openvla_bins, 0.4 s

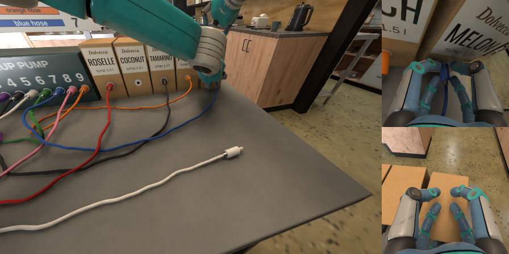R 69 -336 471, -30 -4 95, 81 52 28, 26, tips 0 -20 123, 20 0 123, 0 20 123, -20 0 123. L 77 -186 491, 21 -14 97, 29 -94 -20, 26, tips 0 19 123, 18 0 123, 0 -20 123, -20 0 123. Base. Head 3 39. Camera 228, 0 -78 -63

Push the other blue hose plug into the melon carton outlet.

128 110 114 128 128 128 59 128 128 128 128 128 128 128 125 127 131 128 127 134 135 100 128 128 128 51 128 128 128 128 128 128 128 128 128 128 128 128 128 128 128 128 128
